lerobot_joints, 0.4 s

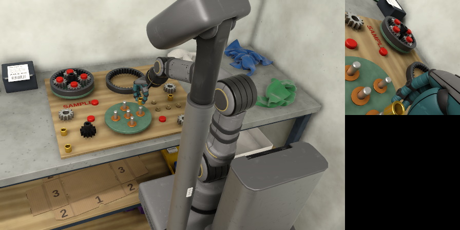R joints -2 -12 8 125 13 31 -17, 429 100 102, 0 0 -100, 95 32 0, 14, tips 13 25 104, 21 52 106, 5 52 105. Torso joints 448. Base. Camera -464 419 814, 69 -35 -63, -38 -92 10
{"j1.pos": -1.8, "j2.pos": -12.0, "j3.pos": 8.4, "j4.pos": 125.1, "j5.pos": 12.9, "j6.pos": 30.9, "j7.pos": -17.3, "grip.pos": 18, "thumb_x.pos": 12.5, "thumb_y.pos": 25.1, "thumb_z.pos": 104.4, "index_x.pos": 21.3, "index_y.pos": 51.8, "index_z.pos": 105.8, "middle_x.pos": 5.0, "middle_y.pos": 52.2, "middle_z.pos": 104.5, "t1.pos": 447.8, "forward.pos": 0.0, "left.pos": 0.0, "turn_left.pos": 0.0}

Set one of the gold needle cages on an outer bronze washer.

{"j1.pos": -3.6, "j2.pos": -11.0, "j3.pos": 4.8, "j4.pos": 127.4, "j5.pos": 19.8, "j6.pos": 28.5, "j7.pos": -23.7, "grip.pos": 0, "thumb_x.pos": 15.2, "thumb_y.pos": 39.8, "thumb_z.pos": 99.5, "index_x.pos": 19.0, "index_y.pos": 41.8, "index_z.pos": 102.5, "middle_x.pos": 5.4, "middle_y.pos": 47.7, "middle_z.pos": 102.7, "t1.pos": 447.8, "forward.pos": -0.1, "left.pos": 0.0, "turn_left.pos": 0.0}
